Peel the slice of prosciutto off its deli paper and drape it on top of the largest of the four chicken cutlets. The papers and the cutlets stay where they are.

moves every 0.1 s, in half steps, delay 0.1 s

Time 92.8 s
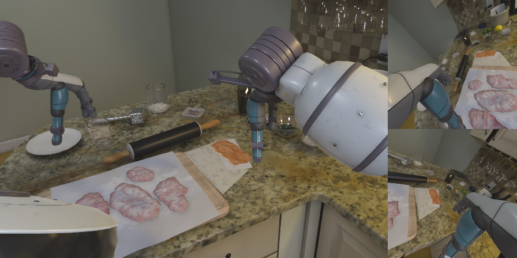C528 R535603422500600500528500596119t521486652i530630654m506630655e605597325 L421597440500600499471499404119t521514652i530370654m506370654e312593396

hold
Lt508495502i500496498m500499500
Lt545468501i502482492m500489498
Lt571431484i504471484m500472494
Lt561402459i506466476m500458485
Lt512396443i506470473m501457476
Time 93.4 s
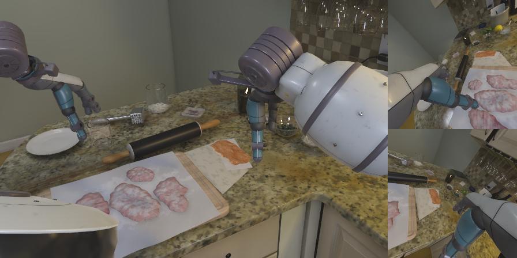C528 R535603422500600500528500596119t521486652i530630654m506630655e605597325 L421597440500600499471499404085t597447636i534343639m506339648e312593396

Lt477426456i504480481m501478485
Lt477467481i501493493m500488489
Lt488491497i501497497m500498498
Lt495505508i502509508m500528518
Lt489514517i503523518m500599520
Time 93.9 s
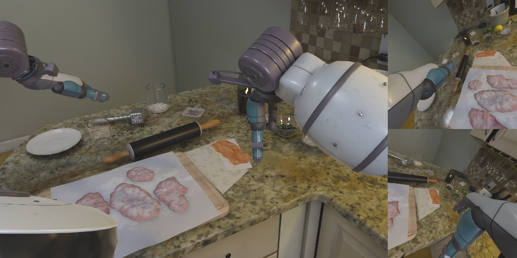C528 R535603422501600500528500596119t521486652i530630654m506630655e605597325 L421597440500600499471499404031t577377597i538329627m506322637e312593396

Lt479521519i502529520m501628471
Lt472521513i502520511m501592429
Lt478511505i501508503m501533436
Lt490503499i501502500
Lt496502500i500500499m500500492
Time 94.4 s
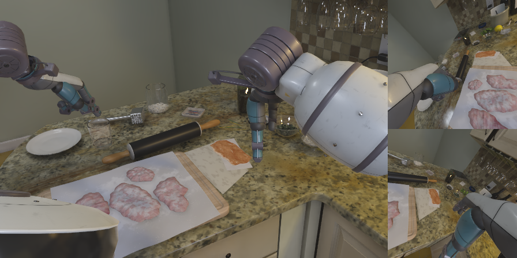C528 R535603422500600500528500596119t521486652i530630654m506630655e605597325 L421597440500600499471499404000t545401617i540365652m507450583e312593396

Lt499501499
R499502506500498500500t500503501i500497501m500496500 L507500507500502500500
R499506518500496500500t500507501i500493501m500493500 L516502517500506500500t500502500i501497498
R499510535500492500500t500510501i500490501m500490500 L531506533500508500500
R499516549500490500500t500510500i500490500m500490500 L544508547500510500500
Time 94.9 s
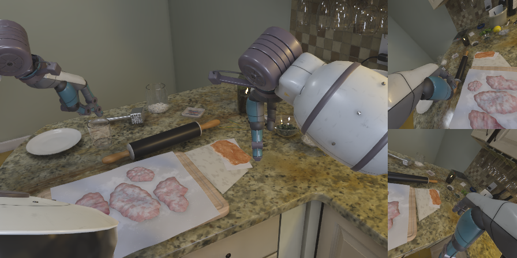C528 R535603425501600500526500597108t521494653i530621655m506623654e604598327 L424597444500600499468499405000t544404618i540369653m507451580e315594398

R500520563500490500500t500510500i500491500m500490500 L556510560500512500500
R498524576500488500500t500510500i500491500m500490500 L567512573500512500500e555494542
R496528584500486500500t500511500i500490500m500489500 L576516579500512500500e562494545
R497532588502486502500t500511500i500490500m500489500 L579518581502514500500e564500545
R499534590502486502500t500511500i500490500m500489500 L579520583502514498500e566508544
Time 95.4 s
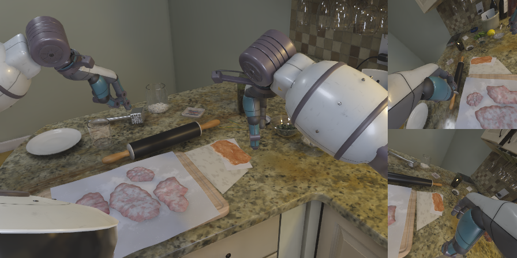C528 R534610445500600499514501599075t521510653i530605655m506606654e599601338 L442601462499600498457498410000t544405618i540369653m507451580e330593409

R497536590502486500500t500510500i500490500m500489500 L577522581502516498500e565508541
R495538591502486500500t500510500i500489500m500489500 L577526581502516500500
R497542588502486500500t500509500i500489500m500489500 L577526581504516499500
R498546584502484502500t500509500i500494500m500495500 L580532578504516497500
R497548582504484501500t500502500i500495500m500495500 L580534576502516498500e571514531
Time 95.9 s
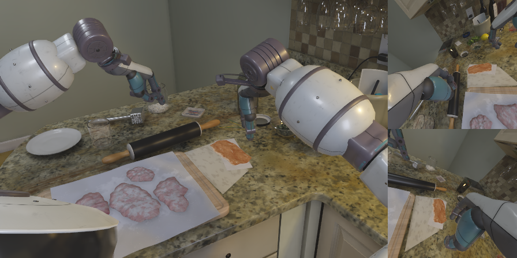C528 R533620467500600498501502600043t521526653i530589655m506589655e592606351 L462607483499600499445499417000t544405618i540369653m507451580e349595420

R497554580504486499500t500503500 L577540575502518500500
R498560576502486500500t500500499m500499500 L575540575502518500500
R498568565502486500500t500507499i500494499m500498499 L577548571502518498500
R499570557502488500500t500501500i500499500m500499500 L576554569504516497500e580524523
R500568543502490500500t500501500i500499499m500499500 L575562563504516499500e577524518
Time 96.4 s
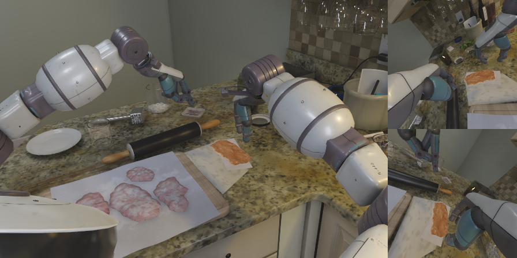C528 R532636486500600499488501599034t522530653i530584655m506586654e584614361 L481619502499600498433498426000t544405618i540369653m507451580e371600428

R497562529502490502500i500502500 L572566557504516499500
R499554516502490502500 L570574548502516498500
R500546512502490500500 L567580540502514498500
R502538508i500501500 L559582531502514500500
R498528502 L549578521502514500500e547538503
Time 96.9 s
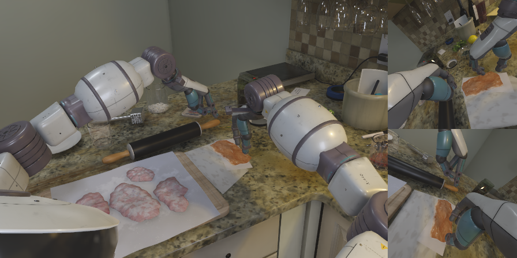C528 R532650491500600500480500598035t521530653i530586654m506586654e583621363 L499638514499600499423499436000t544405618i540369653m507451580e391610431

R498516498 L537568511502512500500e531532500
L527558503502510498500e519530503
Re502496500 L520546500502510498500
L514536497502510500500
L508520498
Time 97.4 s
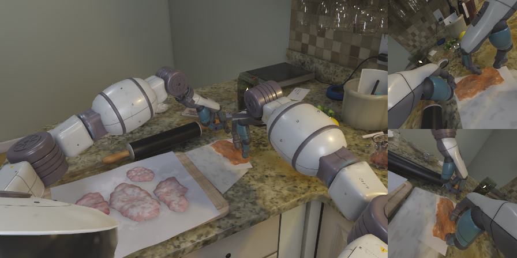C528 R532651491500600500480500598036t521530653i530586654m506586654e583622363 L506652515500600500417500444000t544405618i540369653m507451580e397617432

hold
L500500500
hold
Rt500499500i500501500m500502500
R502504500t500498500i500502500
R501508496m500502500
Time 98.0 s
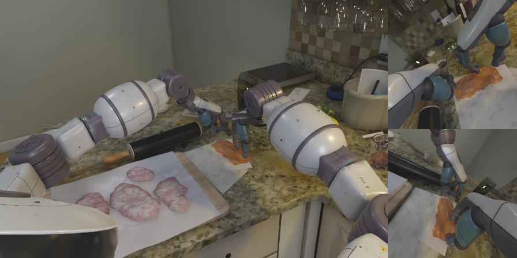C528 R532652491500600500480500598037t521529653i530587654m506587654e583622363 L506653515500600500417500445000t544405618i540369653m507451580e397617432

R501510494
R501510494
R501510496
R502510498t500500501
R500510500
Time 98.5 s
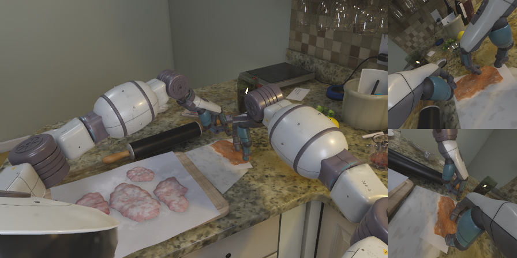C528 R532654489500600500480500598040t521528653i530588654m506588654e584623362 L506653515500600500417500445000t544405618i540369653m507451580e397617432

R500510500
R500510500
R500510500
R500512500
R500512500
